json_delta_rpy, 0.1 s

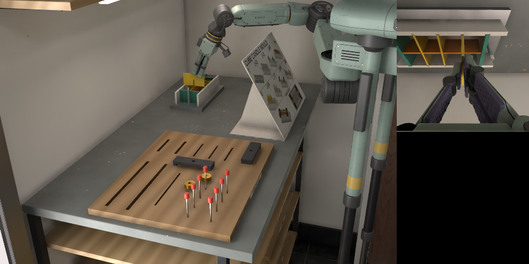R 799 -19 131, 41 11 -90, -25 97 1, 3. Base. Camera -240 1420 690, 53 -73 -42, -82 -58 -3

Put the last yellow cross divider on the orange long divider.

{"arm": {"position": {"x": 0.0, "y": 0.0, "z": -1.0}, "grip": 0.00}}
